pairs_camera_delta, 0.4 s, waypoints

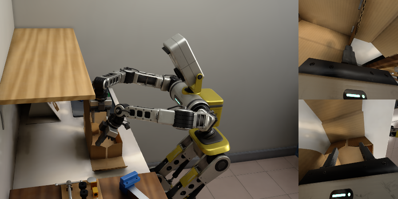R -259 107 1814, -6 91 42, 96 -6 26, 65. L -239 205 1603, -58 75 33, 25 55 -80, 0. Base. Camera 1779, 7 -90 -43

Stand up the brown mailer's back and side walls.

R: position x=+0 y=+15 z=+7 rotation rx=+0.0 ry=-0.3 rz=+0.1 grip=+1 | L: position x=+4 y=-2 z=-5 rotation rx=+0.0 ry=+0.2 rz=-0.5 grip=+1 | base forward=-1 left=+0 turn_left=+0.0
